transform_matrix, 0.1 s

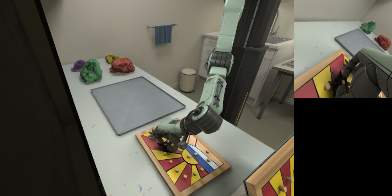R 639 193 36, 2 -8 -100, 20 -98 8, 13, tips 23 33 129, 23 76 131, 8 54 76, -13 52 67. Base. Camera 940 547 566, -44 -73 -53, -85 52 -2
matrix: 0.980 0.199 0.016 0.639 0.200 -0.977 -0.079 0.193 -0.001 0.081 -0.997 0.036; gripper: 0.013; thumb: 0.023 0.033 0.129; index: 0.023 0.076 0.131; middle: 0.008 0.054 0.076; ring: -0.013 0.052 0.067
base: 0.000 0.000 0.000

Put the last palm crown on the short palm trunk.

matrix: 0.980 0.199 0.016 0.640 0.200 -0.977 -0.079 0.193 -0.001 0.081 -0.997 0.041; gripper: 0.021; thumb: 0.022 0.028 0.129; index: 0.023 0.083 0.131; middle: 0.008 0.052 0.085; ring: -0.013 0.050 0.073
